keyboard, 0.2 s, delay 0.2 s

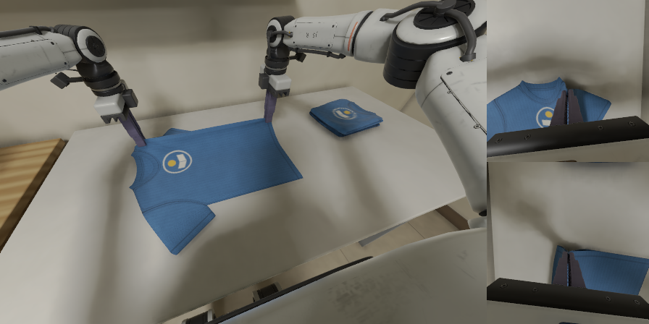R 92 338 541, -2 100 5, 31 6 -95, 4. L -326 338 406, -2 100 5, -31 -5 95, 4. Base. Head -18 47. Camera 1182, 0 73 68, 100 0 0

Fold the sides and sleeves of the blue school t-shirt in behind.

R> r23 s1 i3 j1 x3 L> r23 i3 j1 x4
